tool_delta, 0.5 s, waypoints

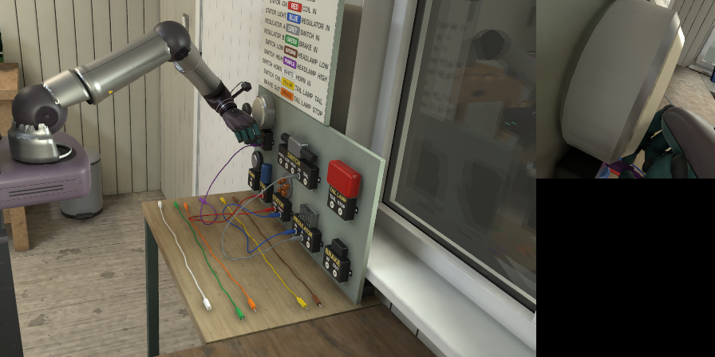R 4 533 1500, 44 89 -9, 43 -30 -85, 0, tips 15 36 106, 18 56 110, 6 45 63, -10 43 56, -22 42 51. Base. Camera 742, 3 39 92, 100 -7 0

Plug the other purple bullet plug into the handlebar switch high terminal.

R499500500500500500509t502495500i499507499m500500507r500499506l501497506 B500500500
